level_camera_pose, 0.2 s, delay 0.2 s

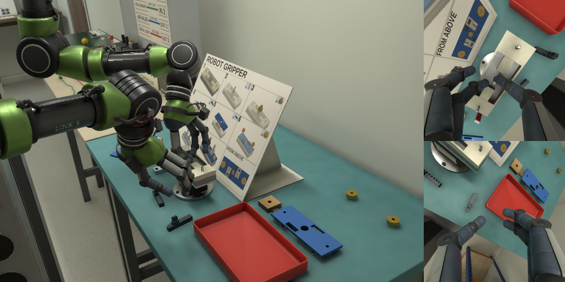R -107 452 698, 46 87 16, 86 -39 -34, 29, tips 0 -24 145, 12 23 147, -12 23 147. L -86 479 886, 17 98 -3, -58 7 -81, 21, tips 0 10 145, 12 -40 147, -12 -16 147. Base. Camera 584, -3 45 89, 100 7 0
R473613425546587516586461466029t500500500i500500500m500500500 L479620471517598497442507419021t500500500i500500500m500500500 B500500500

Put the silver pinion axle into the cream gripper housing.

L479620472517598497442507419032t500513501
